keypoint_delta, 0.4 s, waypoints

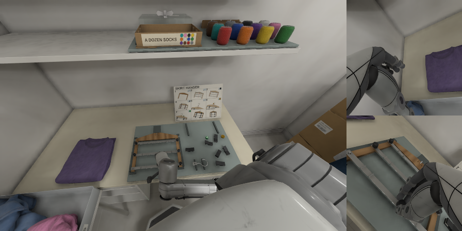R -72 705 269, 1 100 0, -35 0 94, 9, tips 16 37 134, 25 61 135, 7 63 135, -11 47 60. L -605 364 93, 0 100 0, 48 0 -88, 104, tips 9 10 133, 25 -112 135, 6 -113 135, -11 -113 131. Base. Head -29 46. Camera 1536, 0 72 70, 100 0 0

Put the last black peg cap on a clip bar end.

R402500498495500509501500492t499514496i498492497m500493497r500500500 L500500500 B500500500
